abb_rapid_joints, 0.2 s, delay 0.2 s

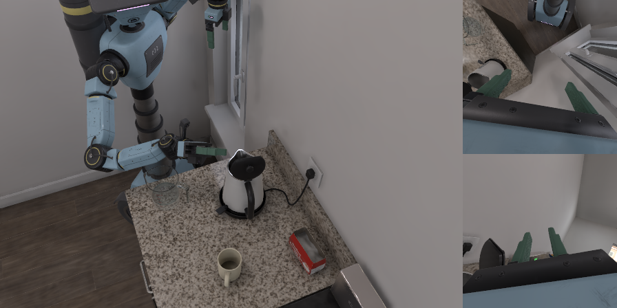R joints 35 55 -16 100 -32 -24 -139, 606 -456 1297, 89 -12 43, -39 -70 61, 35. L joints 144 -15 -131 33 -19 111 -138, 420 -37 1396, 0 0 -100, 0 100 0, 110. Torso joints 334. Camera 948 -1164 2250, -25 58 -77, 92 39 0
T_ROB_R: MoveAbsJ [34.6,54.7,-16.1,100.0,-31.9,-24.4,-139.0], vmax, fine, tool0;
T_ROB_R: g_MoveTo 34.6;
T_ROB_L: MoveAbsJ [144.4,-15.1,-130.7,33.0,-19.0,111.2,-138.4], vmax, fine, tool0;
T_ROB_L: g_MoveTo 110.0;
Set_torso [334.2];

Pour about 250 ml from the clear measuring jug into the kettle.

T_ROB_R: MoveAbsJ [31.5,45.7,-13.2,107.5,-32.9,-44.9,-140.1], vmax, fine, tool0;
T_ROB_L: MoveAbsJ [144.5,-15.0,-130.7,33.3,-19.0,111.0,-138.3], vmax, fine, tool0;
